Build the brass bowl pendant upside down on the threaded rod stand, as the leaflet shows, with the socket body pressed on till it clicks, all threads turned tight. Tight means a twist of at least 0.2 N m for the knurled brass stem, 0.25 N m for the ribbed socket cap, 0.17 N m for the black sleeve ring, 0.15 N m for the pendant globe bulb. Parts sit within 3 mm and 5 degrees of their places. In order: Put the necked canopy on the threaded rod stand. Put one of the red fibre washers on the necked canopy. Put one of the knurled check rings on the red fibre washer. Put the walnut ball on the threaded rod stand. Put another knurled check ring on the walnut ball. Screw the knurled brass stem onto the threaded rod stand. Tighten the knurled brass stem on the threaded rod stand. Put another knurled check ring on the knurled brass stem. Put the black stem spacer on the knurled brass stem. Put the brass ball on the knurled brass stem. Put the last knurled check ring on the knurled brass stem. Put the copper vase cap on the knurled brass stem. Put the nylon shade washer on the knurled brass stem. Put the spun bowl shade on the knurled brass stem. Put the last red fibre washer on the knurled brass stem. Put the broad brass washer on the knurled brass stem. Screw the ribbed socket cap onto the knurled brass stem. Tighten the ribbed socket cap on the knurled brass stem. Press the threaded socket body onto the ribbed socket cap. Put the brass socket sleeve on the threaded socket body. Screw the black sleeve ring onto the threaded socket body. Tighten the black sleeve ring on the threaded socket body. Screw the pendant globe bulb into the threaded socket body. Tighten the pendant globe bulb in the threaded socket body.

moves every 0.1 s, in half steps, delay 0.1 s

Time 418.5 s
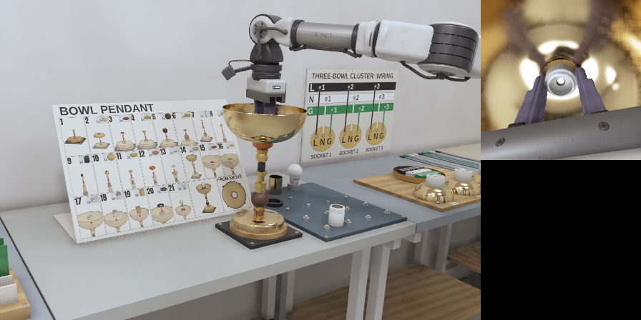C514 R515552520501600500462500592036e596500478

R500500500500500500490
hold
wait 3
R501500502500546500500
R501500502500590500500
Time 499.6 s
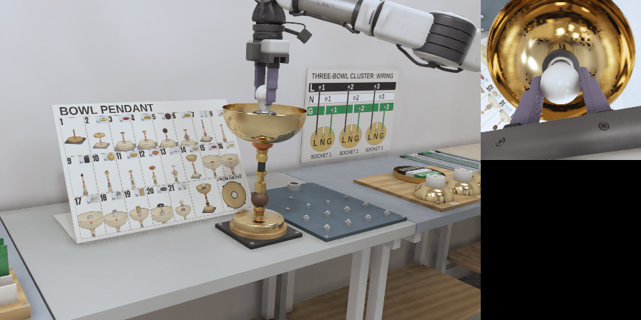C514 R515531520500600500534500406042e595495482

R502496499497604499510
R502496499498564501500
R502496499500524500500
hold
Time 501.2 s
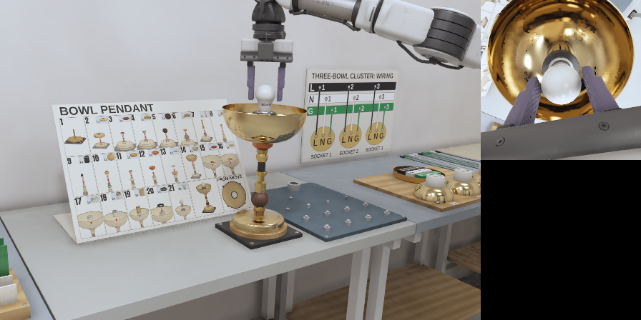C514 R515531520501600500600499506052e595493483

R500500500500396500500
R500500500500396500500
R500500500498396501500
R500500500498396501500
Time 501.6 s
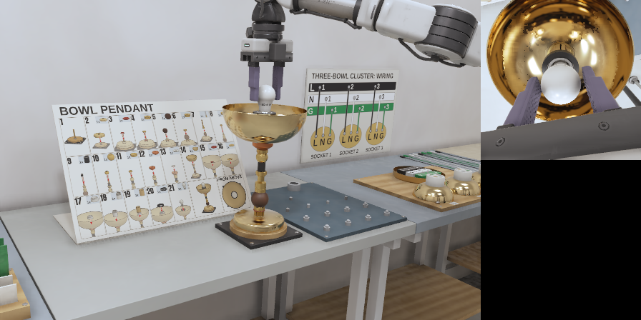C514 R515531520501600500574499568052e596492483

R500500500500394500500
R500500500500394500500
R500500500498396501500
R500500500498396501500
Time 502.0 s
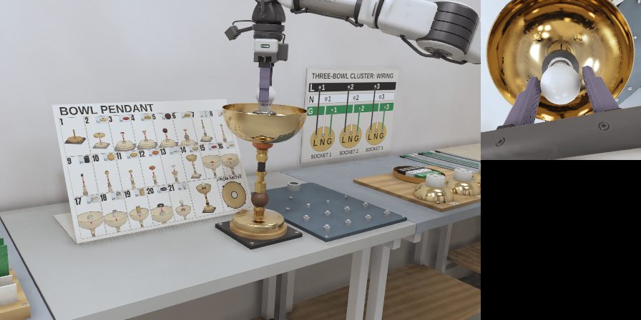C514 R515531520500600500504500600052e596490483

R501500502500396500500
R500500500500396500500
R500500500498396501500
R500500500498396501500
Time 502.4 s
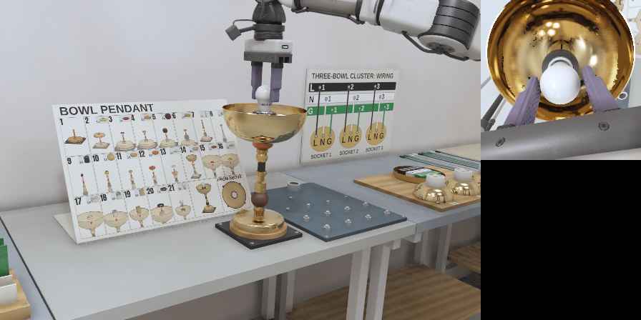C514 R515531520500600500432500573052e597489483

R500500500500396500500
R500500500500394500500
R500500500500402500460
R500500500500438500460
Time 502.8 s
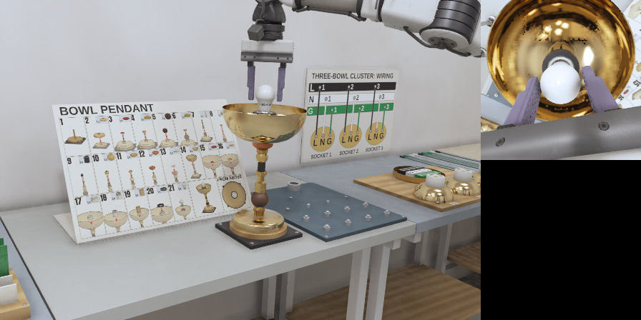C514 R515531520500600500400500496052e597486484

R500500500500476500460
hold
R500500500500500500460
R500500500500500500490
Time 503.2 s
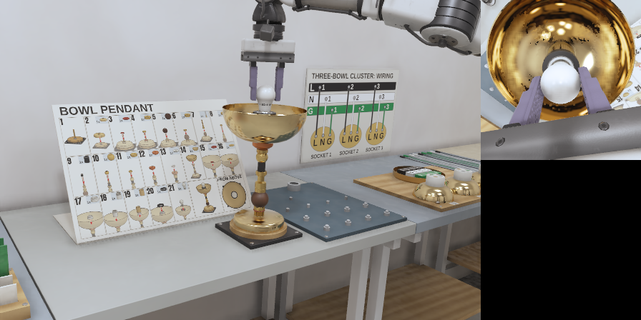C514 R515531520500600500401500485043e597486484

R500500500500500500490
R500500500500500500490
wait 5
R500500500500546500500
R500500500500592500500
R500500500500608500500
R500500500500610500500
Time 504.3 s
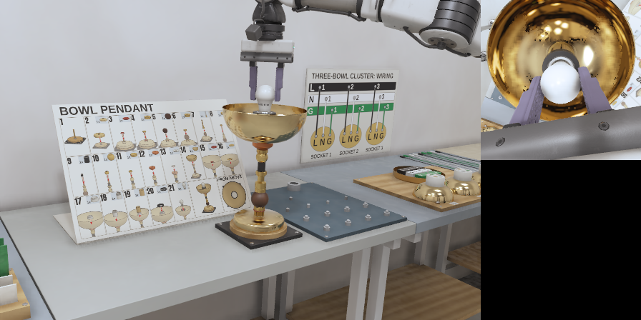C514 R515531520500600499404500528043e597486484

R500500500502610499500
R500500500502610499500
R500500500502610499500
R498500501502610499500
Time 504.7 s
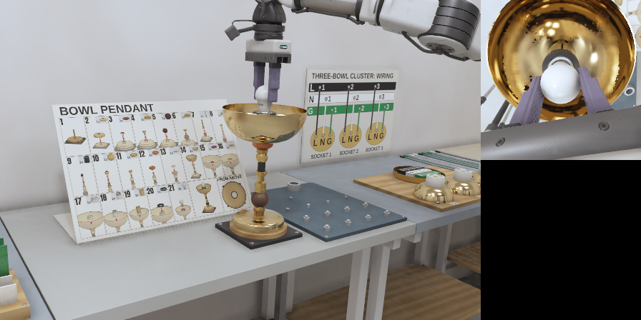C514 R515531520500600500465500594043e597489483

R498500501502610499500
R499500503503610501500
R499498503503610501500
R499498503502610499500
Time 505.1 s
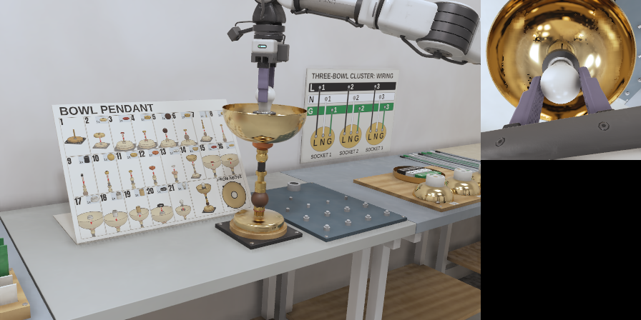C514 R515531520500600499536500593043e596491483

R499498503502610499500
R499498503504610498500
R499498503504610498500
R501498502502612499500
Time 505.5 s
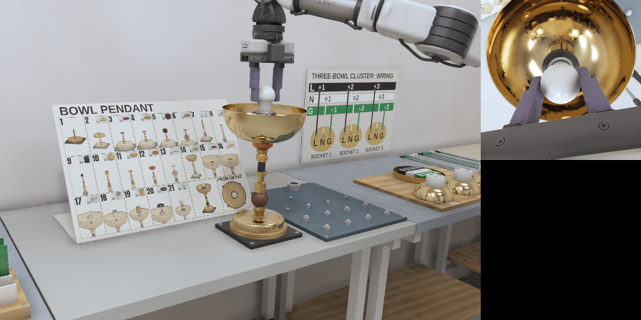C514 R515531520500600499596500528043e596493482

R501498502501612497500
R501498502501610497500
R501498502501610497500
R501498502501608497500
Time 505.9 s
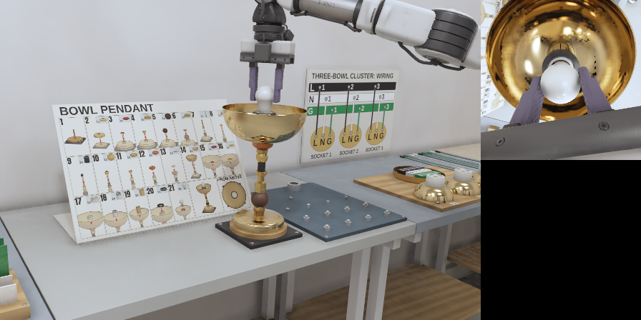C514 R515532520500600500585500448043e595494482

R501498502499594498500
R501498502499578498500
R503498501499564498500
R503498501499552498500
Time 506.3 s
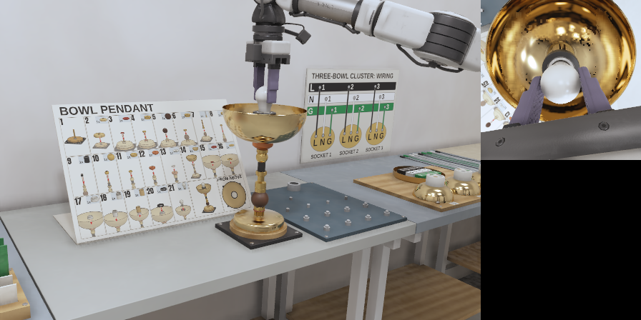C514 R515532520500600500545500411043e595495482

R500498500499540498500
R500498500497530499500
R503498501498518501500
hold
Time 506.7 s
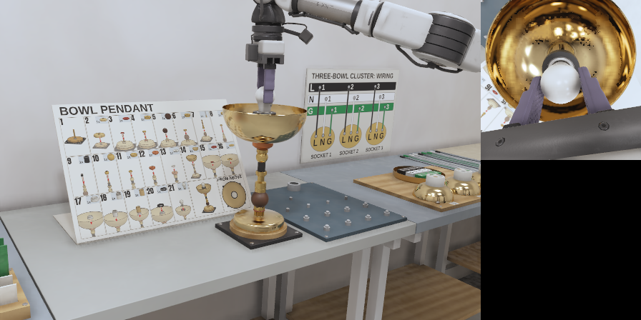C514 R515532520501600500520500402043e595495483

hold
R500498500497502499510
R500498500497502499509
hold
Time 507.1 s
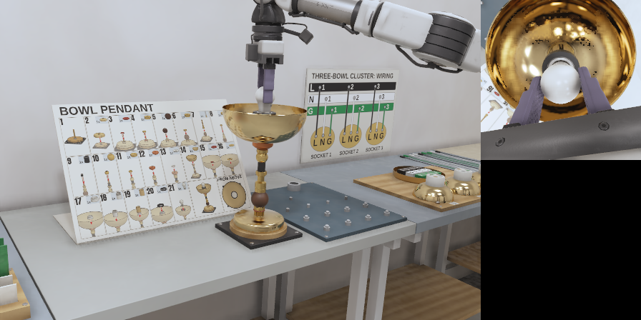C514 R515532520501600500519500402043e595495483

hold
R502496499
R502478499500500500500
R500456500500500500540
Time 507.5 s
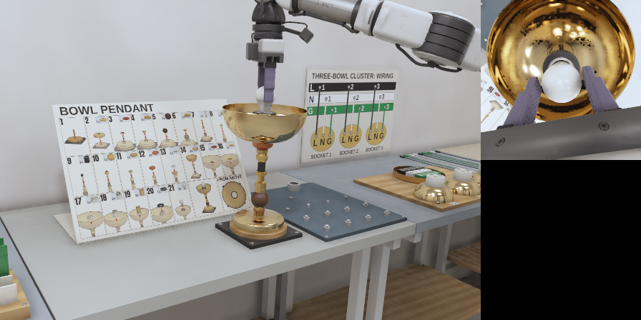C514 R515531520501600499518499402052e595495483

R502434499500500500540
R511422495500500500540
R538436487500500500540
R568458480500498500537
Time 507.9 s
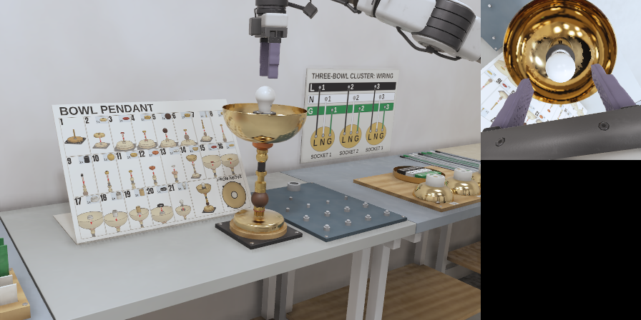C514 R517516520501600500518499402080e595488486

R582480473
R589494473500500500500
R588500475
R581500476e559484436
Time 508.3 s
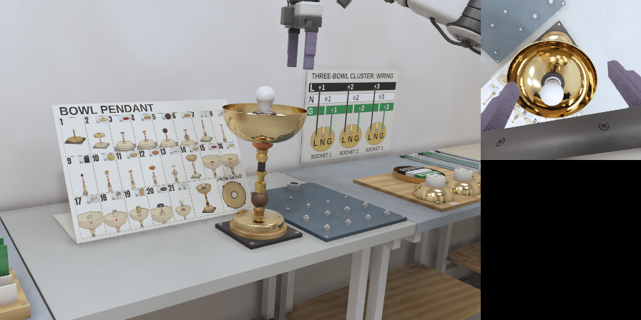C514 R535513514500600499518499402110e605486470

R566502481e551480452
R549502486
R525502493
hold
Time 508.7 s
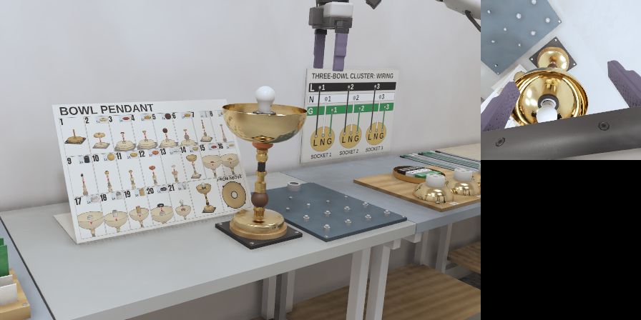C514 R547513511500600499518499402110e616483459

hold
hold
hold
hold
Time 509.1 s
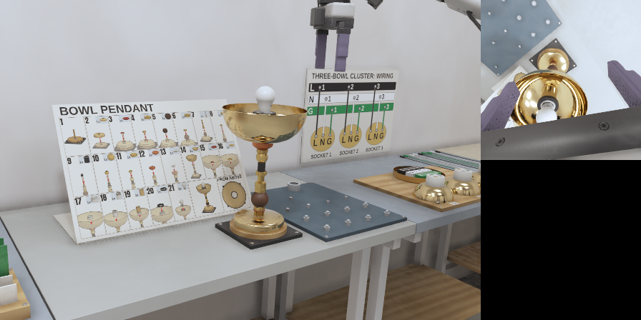C514 R547513510501600500518499402110e616483458

hold
hold
hold
hold
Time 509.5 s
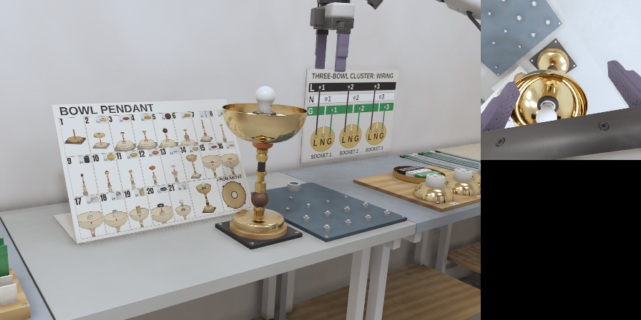C514 R547513510501600500518499402110e616483459

hold
hold
hold
hold
